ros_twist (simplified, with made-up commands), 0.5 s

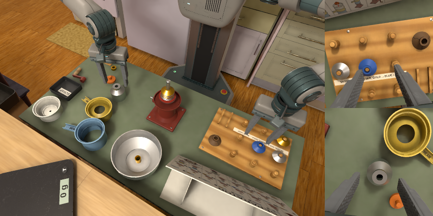R 562 -171 92, 0 0 -100, 35 -94 0, 76. L 514 405 95, 0 -1 -100, 1 -100 1, 62. Base. Camera 970 275 716, -51 -28 -82, -50 87 2

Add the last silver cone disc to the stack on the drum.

right_twist: {linear: {x: 0.000, y: 0.001, z: 0.000}, angular: {x: 0.00, y: 0.00, z: 0.00}}
right_gripper: {position: 0.076}
left_twist: {linear: {x: -0.013, y: 0.166, z: -0.089}, angular: {x: 0.00, y: 0.00, z: 0.00}}
left_gripper: {position: 0.062}
cmd_vel: {linear: {x: 0.000, y: 0.000}, angular: {z: 0.000}}
